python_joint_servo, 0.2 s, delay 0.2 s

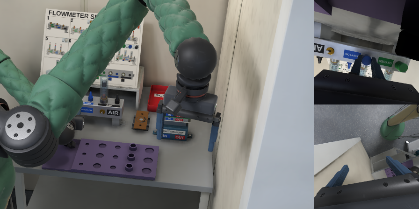R joints 121 14 53 130 49 91 26, 80 -649 564, 0 0 -100, 0 100 0, 110. L joints 86 9 -125 107 8 -105 -51, 746 -70 74, 96 20 -21, -21 98 0, 27. Torso joints 763. Base. Camera -871 -811 1272, 82 20 -54, 28 -96 7
right.servo_j([2.110, 0.241, 0.918, 2.266, 0.861, 1.581, 0.454])
right.gripper.move(0.110)
left.servo_j([1.494, 0.166, -2.185, 1.869, 0.132, -1.827, -0.896])
left.gripper.move(0.027)
torso.move(0.763)
base.move(0.000, 0.000, 0.000)

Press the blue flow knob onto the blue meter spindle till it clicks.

right.servo_j([2.104, 0.236, 0.921, 2.266, 0.862, 1.585, 0.460])
left.servo_j([1.504, 0.167, -2.194, 1.840, 0.140, -1.788, -0.892])
left.gripper.move(0.000)
